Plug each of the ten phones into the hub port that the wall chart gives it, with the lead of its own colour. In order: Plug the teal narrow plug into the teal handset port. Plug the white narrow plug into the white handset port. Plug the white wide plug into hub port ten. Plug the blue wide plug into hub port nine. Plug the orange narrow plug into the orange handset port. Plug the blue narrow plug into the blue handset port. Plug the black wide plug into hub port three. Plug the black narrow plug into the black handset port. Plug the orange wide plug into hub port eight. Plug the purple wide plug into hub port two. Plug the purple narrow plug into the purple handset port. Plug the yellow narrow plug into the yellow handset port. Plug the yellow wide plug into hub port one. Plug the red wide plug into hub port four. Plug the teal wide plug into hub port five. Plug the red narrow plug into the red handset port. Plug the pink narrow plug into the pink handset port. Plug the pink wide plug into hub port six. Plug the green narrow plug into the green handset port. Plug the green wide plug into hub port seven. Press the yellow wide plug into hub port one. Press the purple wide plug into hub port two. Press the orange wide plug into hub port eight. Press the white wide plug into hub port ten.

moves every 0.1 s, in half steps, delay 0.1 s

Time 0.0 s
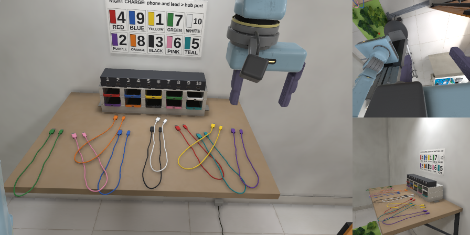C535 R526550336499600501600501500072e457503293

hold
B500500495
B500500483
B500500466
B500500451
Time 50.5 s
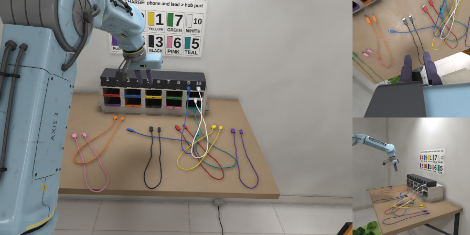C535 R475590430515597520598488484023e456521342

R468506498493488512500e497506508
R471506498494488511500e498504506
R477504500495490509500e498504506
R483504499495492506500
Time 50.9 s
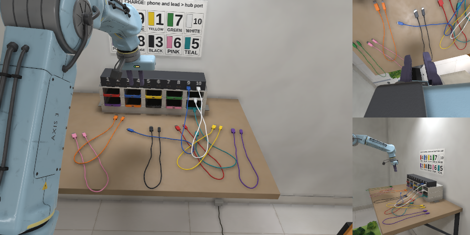C535 R468592430505599516600496495023e455522343

R487502500496494505500
R491500498
R496500499500498503500
hold
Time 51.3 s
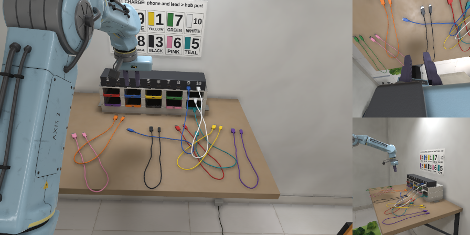C535 R465592430501599514600500499023e455523344

R502500501500500500500
hold
hold
R495512509500500500496
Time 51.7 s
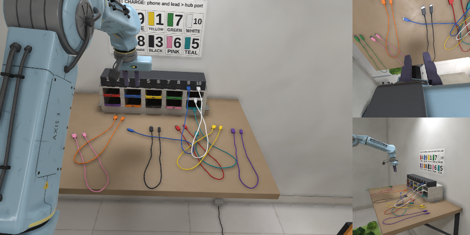C535 R465592430500599514600500500023e455523344

R490528520500502500500
R482552537
R476568547500502500500
R471580554500504500500
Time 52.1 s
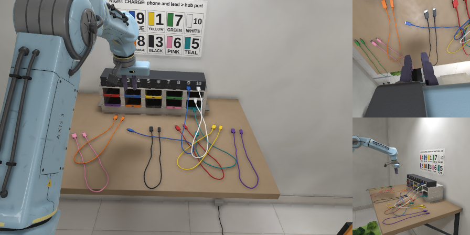C535 R462600435500599514600500499019e455527349

R472582556500504500500
R472582556502504501500
R473578555502504501500
R475570549500504500500
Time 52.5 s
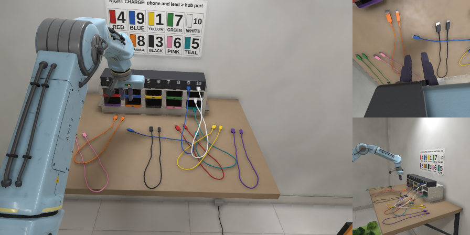C535 R456618448500599513600501495019e452540362

R478562541
R485544529502502501500
R494524518
R497510508
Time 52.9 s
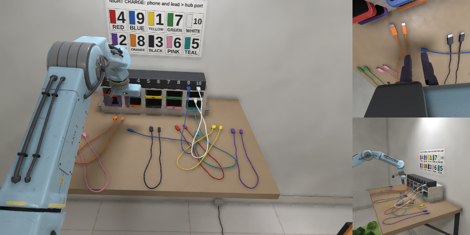C535 R452629456500599513600501494019e450553371

hold
hold
R500498500
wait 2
R495512506508504499500
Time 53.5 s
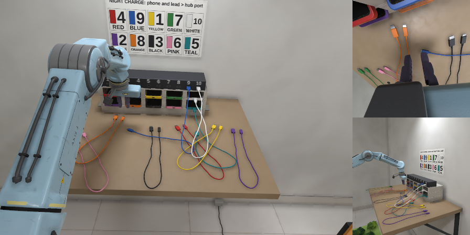C535 R452630456500599514600501494019e450555372

R489526511520506497500
R482540514528508496500
R479546517535510497500
R483552519535512497500
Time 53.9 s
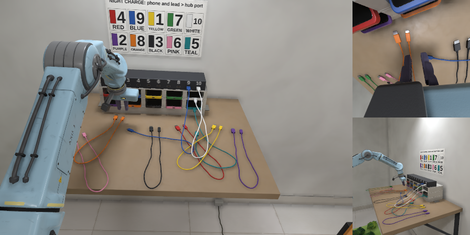C535 R450635458502597526599500490019e448553371

R486552522530510498500
R493552522520506497500
R497546520
R502534517
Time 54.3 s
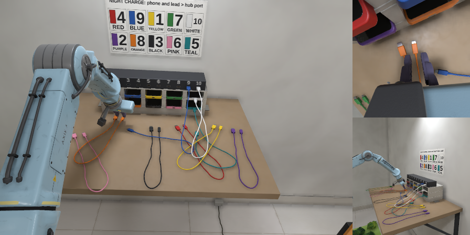C535 R447647463507589545599501483019e442556372

R501518511
R501510506
hold
R500500500500500500481
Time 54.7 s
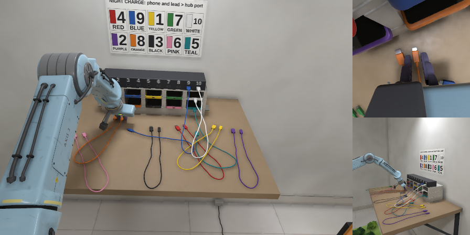C535 R447652466507589546598501483019e442561375

hold
hold
hold
hold
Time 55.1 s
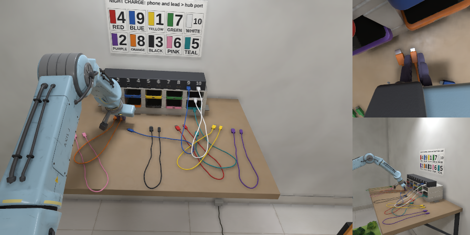C535 R447652466507589546598501483012e442561375

hold
hold
hold
R502488491
R507472485500498500500
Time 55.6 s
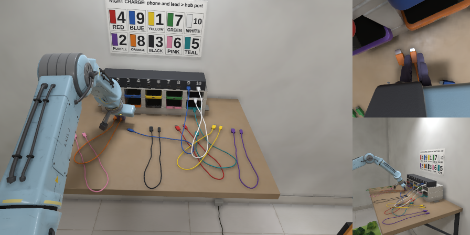C535 R447652466507589546598501483011e442561375

R524452488500488500500
R542446497500480500500
R549456505500480500500
R541474512500482500500
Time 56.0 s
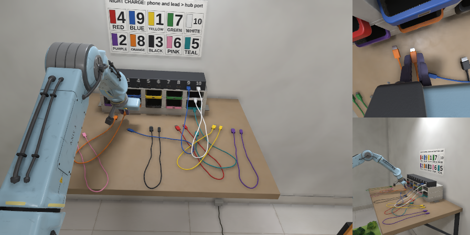C535 R454642464503588547600501492011e449554371

R523496515
R511510516502496501500
R501510508
R500504503500500500500
